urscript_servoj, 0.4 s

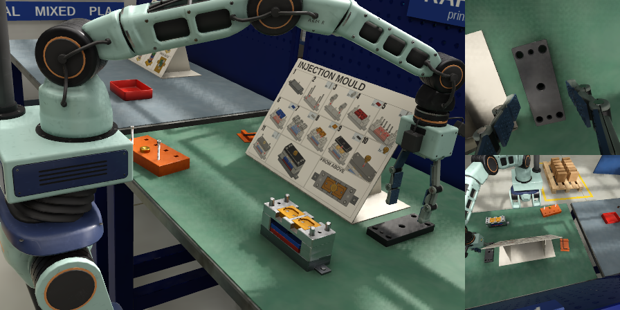R joints 35 67 12 47 -12 68 -25, 614 -336 71, -1 1 -100, 0 -100 -1, 72. Torso joints 431. Base. Camera -236 -913 548, 52 76 -39, 84 -54 8
servoj([0.6069, 1.1610, 0.2156, 0.8249, -0.2133, 1.1856, -0.4321])
rq_move(121)
set_torso([0.431])
set_base([0.000, 0.000, 0.0000])

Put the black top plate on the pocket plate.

servoj([0.6044, 1.1741, 0.2115, 0.8313, -0.2160, 1.1596, -0.4338])
